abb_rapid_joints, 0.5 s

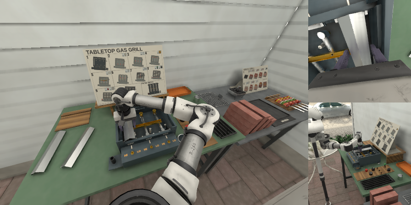R joints 60 95 -84 117 -83 92 -122, 672 -6 950, 1 0 -100, 1 100 0, 65. Torso joints 638. Base. Head -19 38. Camera 252 -28 1442, 75 -25 -62, -32 -95 0
MoveAbsJ [59.9,94.9,-84.4,117.3,-83.2,92.4,-121.9], vmax, fine, tool0;
g_MoveTo 64.5;
Set_torso [637.8];
Set_base [0.0,0.0,0.0];
Set_head [-18.6,38.1];

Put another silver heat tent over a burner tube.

MoveAbsJ [54.5,100.0,-78.5,114.9,-76.3,95.6,-115.7], vmax, fine, tool0;
Set_base [0.2,0.1,0.0];
